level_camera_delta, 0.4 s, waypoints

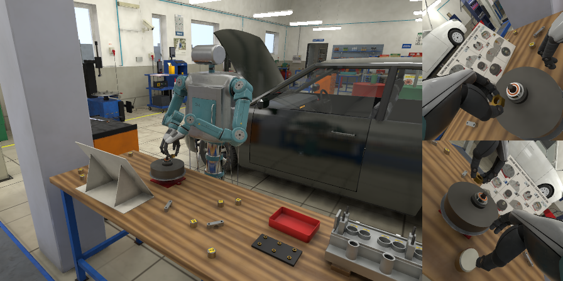R -261 580 1575, -1 100 2, -57 1 -82, 69, tips 15 4 124, 24 89 126, 7 89 126. L -214 541 1397, 0 100 0, 91 0 41, 19, tips 15 -28 124, 25 -64 126, 6 -61 125. Base. Camera 715, 0 31 95, 100 -1 0

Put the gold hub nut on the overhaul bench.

R506438422499475499492t500507500i500496500m500495499 L569528442501506500485t502486497i498510497m500505498
